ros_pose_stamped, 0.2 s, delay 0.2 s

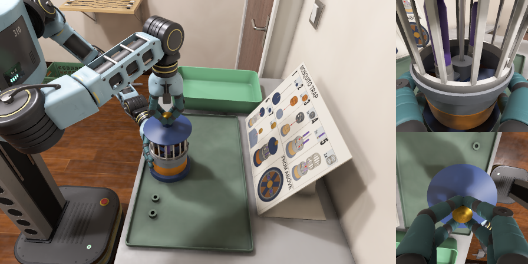R 540 -97 219, 0 0 -100, -98 -17 0, 0, tips 19 -4 131, 19 9 130, -19 10 131, -19 -11 130. L 535 -90 61, 59 -78 -20, -80 -60 0, 106, tips 19 61 131, 19 -61 131, -19 -60 132, -19 59 132. Base. Camera 629 -642 673, -1 73 -68, 100 4 4
right_pose: {position: {x: 0.5405, y: -0.0967, z: 0.2192}, orientation: {x: 0.766, y: -0.643, z: -0.002, w: 0.001}}
right_gripper: {position: 0.0000}
right_thumb: {thumb_x: 0.0191, thumb_y: -0.0045, thumb_z: 0.1308}
right_index: {index_x: 0.0186, index_y: 0.0086, index_z: 0.1301}
right_middle: {middle_x: -0.0186, middle_y: 0.0105, middle_z: 0.1312}
right_ring: {ring_x: -0.0186, ring_y: -0.0106, ring_z: 0.1300}
left_pose: {position: {x: 0.5345, y: -0.0900, z: 0.0606}, orientation: {x: 0.695, y: -0.346, z: 0.565, w: 0.281}}
left_gripper: {position: 0.1060}
left_thumb: {thumb_x: 0.0190, thumb_y: 0.0609, thumb_z: 0.1314}
left_index: {index_x: 0.0186, index_y: -0.0613, index_z: 0.1312}
left_middle: {middle_x: -0.0186, middle_y: -0.0595, middle_z: 0.1318}
left_ring: {ring_x: -0.0186, ring_y: 0.0594, ring_z: 0.1318}
base: {forward: 0.0000, left: 0.0000, turn_left: 0.000}

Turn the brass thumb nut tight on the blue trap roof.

right_pose: {position: {x: 0.5412, y: -0.0955, z: 0.2196}, orientation: {x: 0.303, y: -0.953, z: 0.000, w: 0.001}}
right_thumb: {thumb_x: 0.0181, thumb_y: 0.0011, thumb_z: 0.1282}
right_index: {index_x: 0.0186, index_y: 0.0019, index_z: 0.1280}
right_middle: {middle_x: -0.0186, middle_y: 0.0010, middle_z: 0.1274}
right_ring: {ring_x: -0.0186, ring_y: -0.0044, ring_z: 0.1274}
left_pose: {position: {x: 0.5343, y: -0.0904, z: 0.0582}, orientation: {x: 0.696, y: -0.346, z: 0.563, w: 0.281}}
left_gripper: {position: 0.0911}
left_thumb: {thumb_x: 0.0193, thumb_y: 0.0469, thumb_z: 0.1344}
left_index: {index_x: 0.0186, index_y: -0.0352, index_z: 0.1353}
left_middle: {middle_x: -0.0186, middle_y: -0.0266, middle_z: 0.1347}
left_ring: {ring_x: -0.0186, ring_y: 0.0274, ring_z: 0.1348}
base: {forward: -0.0001, left: 0.0000, turn_left: 0.000}
